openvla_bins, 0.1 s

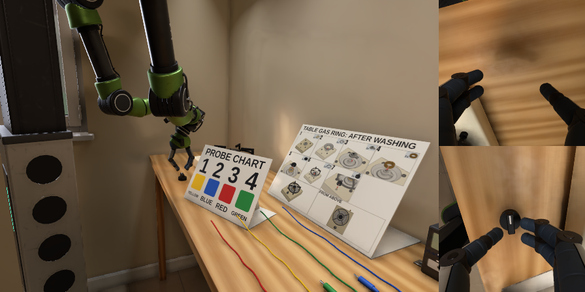R -165 92 1063, 4 98 22, 92 -12 36, 22, tips 0 -20 145, 12 19 147, -12 19 147. L -219 -28 1334, -1 98 19, -8 -19 98, 76, tips 0 47 145, 12 -46 147, -12 -46 146. Base. Camera 359, 1 -98 -19

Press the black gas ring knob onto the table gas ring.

128 134 129 128 128 128 35 128 132 128 128 124 128 128 125 128 128 128 128 128 128 128 153 128 128 128 128 128 128 128 128 128 128 128 128
